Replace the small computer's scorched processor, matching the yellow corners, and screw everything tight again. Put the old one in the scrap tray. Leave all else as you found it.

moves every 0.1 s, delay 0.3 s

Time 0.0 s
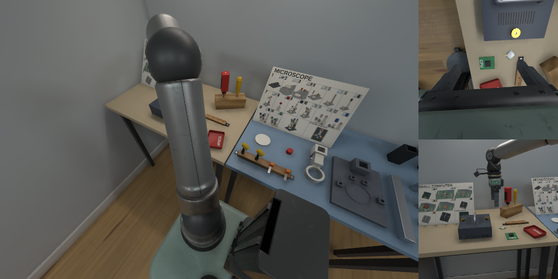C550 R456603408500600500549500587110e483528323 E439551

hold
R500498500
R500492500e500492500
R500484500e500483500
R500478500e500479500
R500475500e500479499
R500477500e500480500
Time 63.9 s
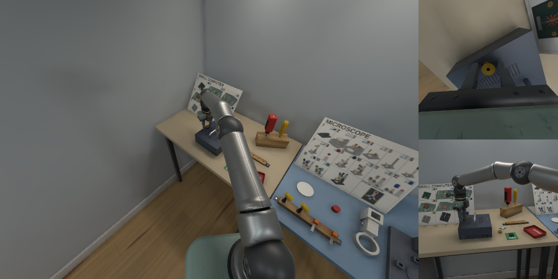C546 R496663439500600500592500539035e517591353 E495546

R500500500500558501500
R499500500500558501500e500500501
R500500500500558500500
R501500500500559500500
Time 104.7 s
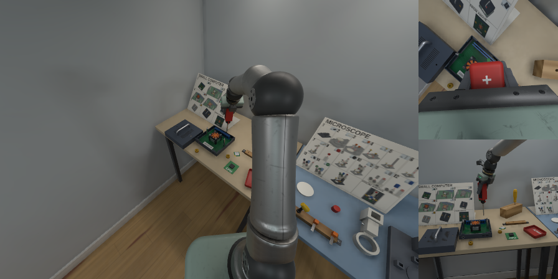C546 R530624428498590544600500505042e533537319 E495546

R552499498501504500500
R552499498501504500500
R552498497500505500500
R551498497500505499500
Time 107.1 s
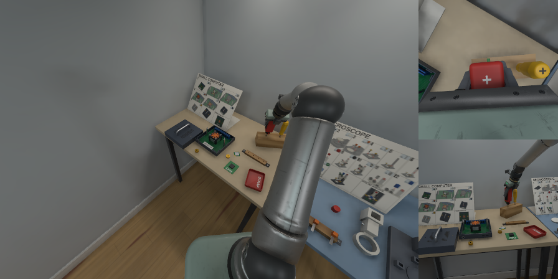C546 R591643425506590544599500487042e560547325 E495546

hold
hold
hold
hold
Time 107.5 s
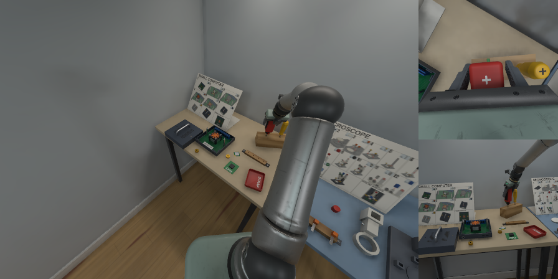C546 R591643425506590543599500487066e560547325 E495546

R500490495
R499478489
R498465483
R497460480
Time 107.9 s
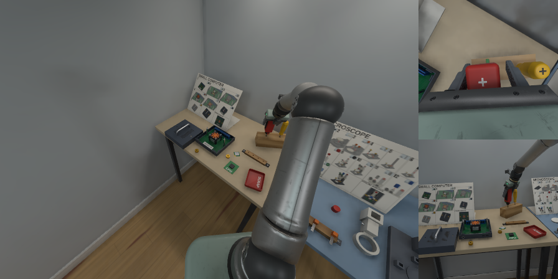C546 R591643425506590543599500487066e560547325 E495546

R494463482
R490470485500501500510
R483483491498503500500
R476495495495506501500
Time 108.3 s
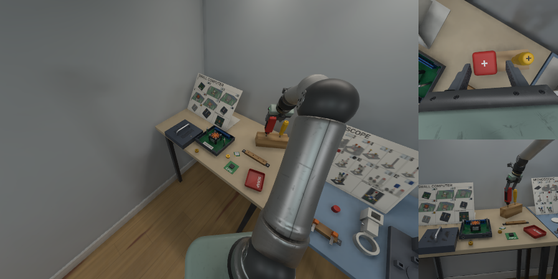C546 R591630418506590544599500487066e558539316 E495546

R467509501493508501500
R460518506493510501500
R456522508493510502500
R455523508492510502500
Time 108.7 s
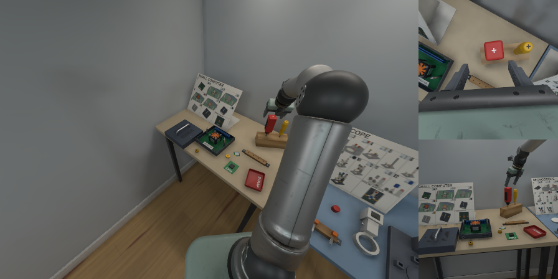C546 R583621414507591541598500482076e551534311 E495546

R455524507492510502500
R454524508493510503500
R454524508493511503500
R454524508493511503500
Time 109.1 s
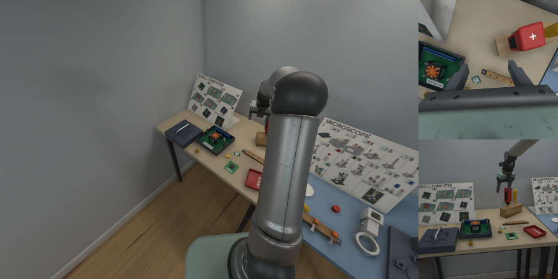C546 R565630417510595529595500468076e540538319 E495546

R453524508494510504500
R454523508494510504500
R454523508494510504500
R454523508494510504500
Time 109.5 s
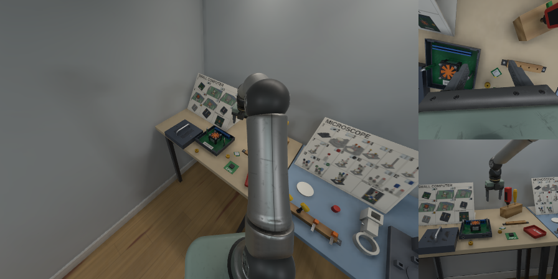C546 R544641420510598516588499453076e530546329 E495546

R457522508495509505500
R461520507495508505500
R471515505496506503500
R481509503498504502500
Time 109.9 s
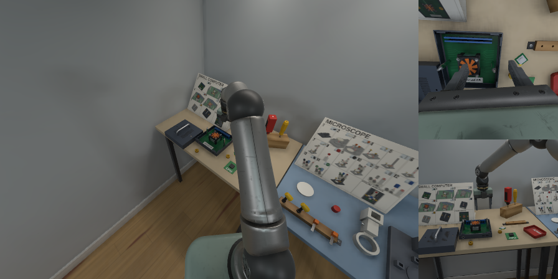C546 R524651424505600506579499439076e522557337 E495546

R491504502
hold
hold
hold
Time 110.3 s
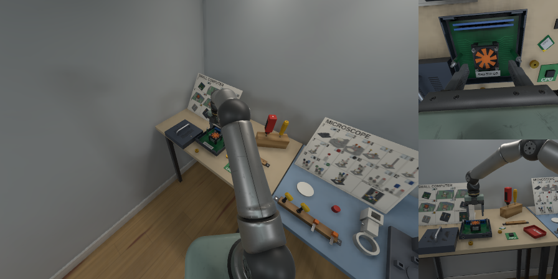C546 R511658426501600500573499432076e517566342 E495546

R500511500
R500523500
R500532500
R500534500
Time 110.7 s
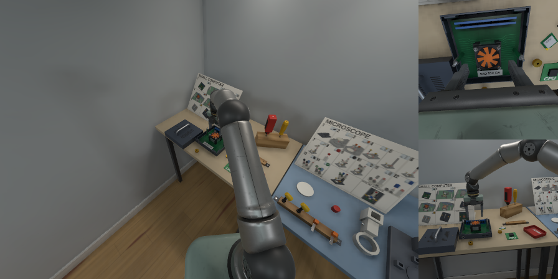C546 R510658427500600500573500432076e517567343 E495546

R500528500
R500518500
R500508500
R500503500
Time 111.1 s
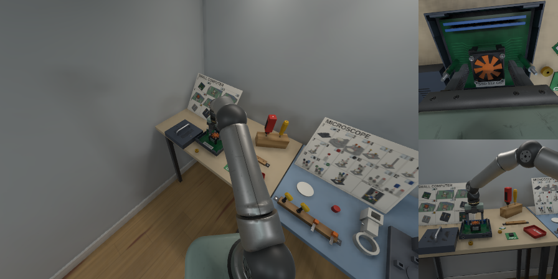C546 R510672426500600500573499432076e516572346 E495546

hold
hold
R500500500500500500460
R500500500500500500460
R500500500500500500460
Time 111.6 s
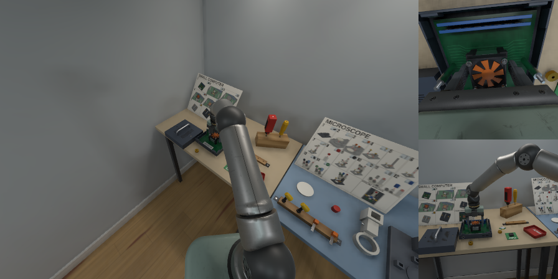C546 R510676427500600500573500432076e516575347 E495546

R500500500500500500490
R500500500500500500490
R500500500500500500490
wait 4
R500497500
R500494500
R500492500
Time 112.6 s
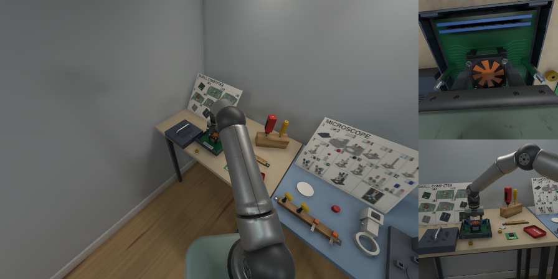C546 R510676427500600500573500432060e516575347 E495546

R500493500
R500495500
hold
hold
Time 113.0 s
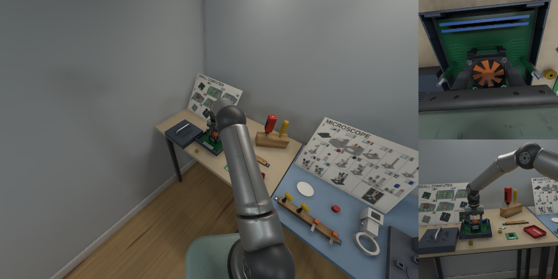C546 R510674427500600500573500432060e516574346 E495546

hold
R500488500
R500475500
R502465500
R505463500
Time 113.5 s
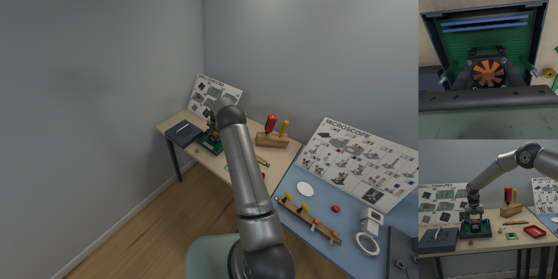C546 R510673427500600500573500432060e516573346 E495546

R512469499500502500500
R520480498500504500500
R531493498500507500500
R540502498500509500500
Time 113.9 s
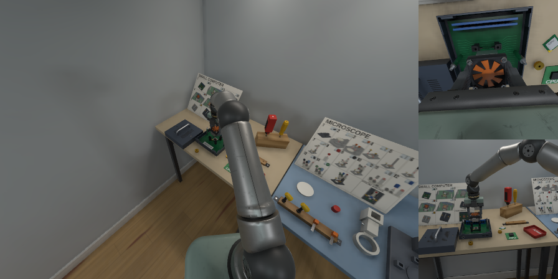C546 R511659427500600500573500432060e517567343 E495546

R546508497500510500500
R548511496500510500500
R549512496500510500500
R549512497500510500500
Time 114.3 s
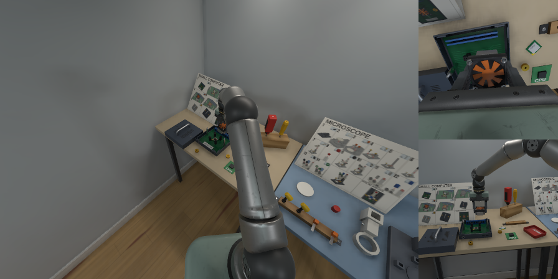C546 R524655426500600500566500425060e523563341 E495546

R543514497500510500500
R535517497500509500500
R524523498500506500500
R515529499
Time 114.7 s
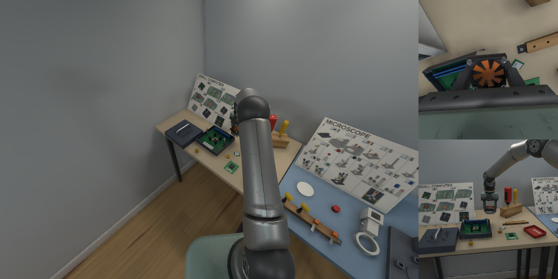C546 R543660424500600500555500416060e532564343 E495546

R507532499
R501529500
R499521500
R500513500
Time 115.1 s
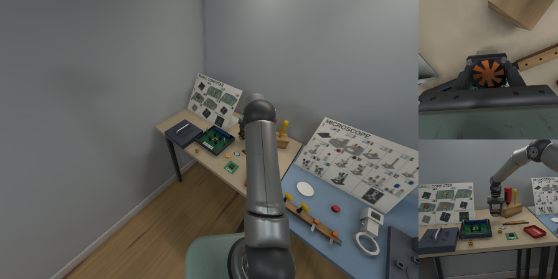C546 R556669423500600500545500411060e538569346 E495546

R500505500
hold
hold
R500500500500500500517
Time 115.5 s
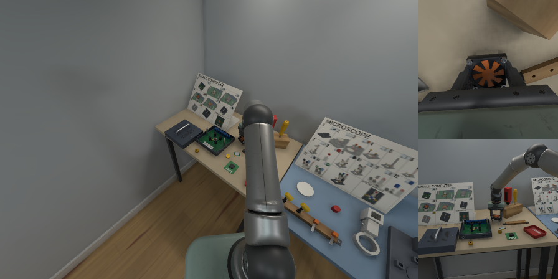C546 R557681423500600500545500411060e538574348 E495546

hold
hold
hold
hold
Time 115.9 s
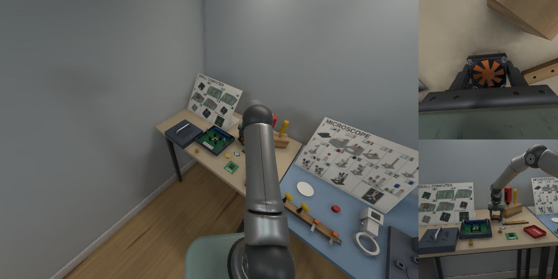C546 R557681423500600500545500411076e538575348 E495546

hold
R500490500
R500479500
R499472500
R497471500500499500470
R491477500500498500500
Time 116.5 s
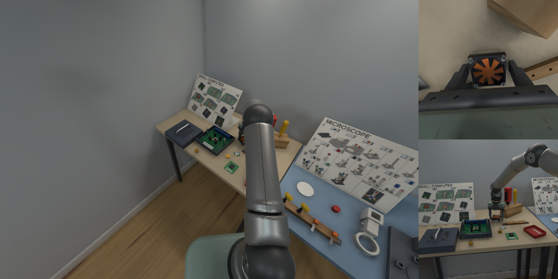C546 R557678423500600500545500411077e538574348 E495546

R482485501500496500500
R471491503500494500500
R462495503500492500500
R455496503500491500500
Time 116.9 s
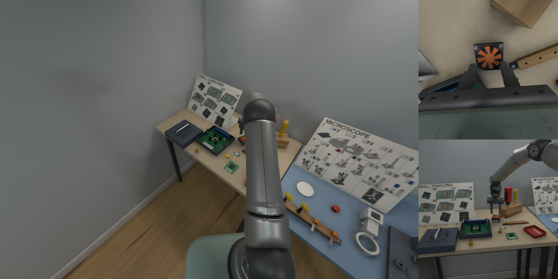C546 R554667423500600500547500412047e537567345 E495546

R453495503500490500500
R452494504500490500500
R452495504500491500500
R456496503500491500500
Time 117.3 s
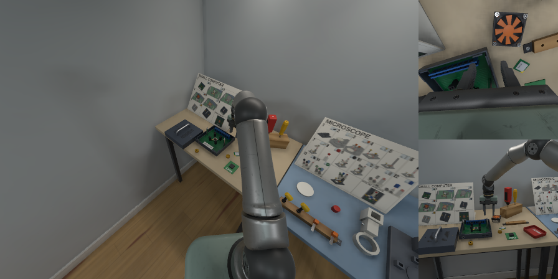C546 R537665424500600500558500419047e530566344 E495546

R461496502500492500500
R471497502500494500500
R481499502500496500500
R492500501
